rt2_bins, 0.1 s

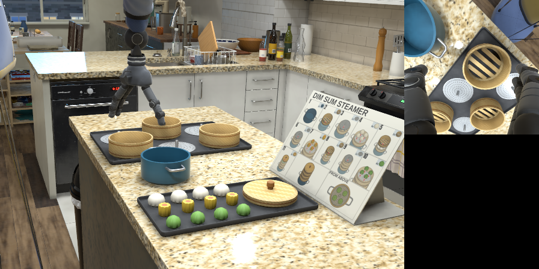R 588 -95 152, 0 -1 -100, -76 66 -1, 152, tips 0 -100 172, 15 99 174, -15 99 174. Base. Camera 502 -1705 583, 18 94 -29, 98 -18 3

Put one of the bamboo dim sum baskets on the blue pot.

0 124 139 121 128 128 128 0 128 128 128 128 128 128 128 128 128 128 128 128
